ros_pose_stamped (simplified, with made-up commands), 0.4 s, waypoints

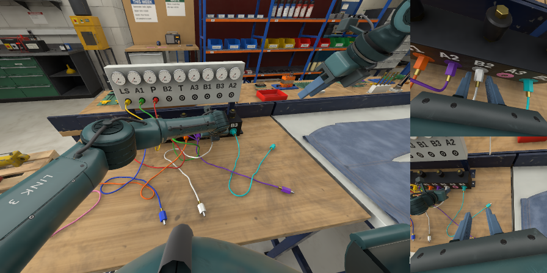R 459 -372 301, 51 13 -85, 25 -97 1, 32. L 618 -116 43, 63 -1 -78, 0 -100 2, 32. Base. Camera 114 -13 456, 77 -11 -63, -15 -99 0
right_pose: {position: {x: 0.4592, y: -0.3722, z: 0.3010}, orientation: {x: -0.953, y: -0.124, z: -0.273, w: 0.031}}
right_gripper: {position: 0.0323}
left_pose: {position: {x: 0.6179, y: -0.1161, z: 0.0434}, orientation: {x: 0.943, y: 0.005, z: 0.334, w: 0.007}}
left_gripper: {position: 0.0323}
base: {forward: 0.0000, left: 0.0000, turn_left: 0.000}

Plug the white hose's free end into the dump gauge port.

right_pose: {position: {x: 0.4592, y: -0.3722, z: 0.3009}, orientation: {x: -0.953, y: -0.124, z: -0.273, w: 0.031}}
left_pose: {position: {x: 0.5790, y: -0.1230, z: 0.1524}, orientation: {x: 0.940, y: -0.090, z: 0.328, w: 0.035}}
left_gripper: {position: 0.0263}
base: {forward: -0.0001, left: 0.0000, turn_left: 0.000}
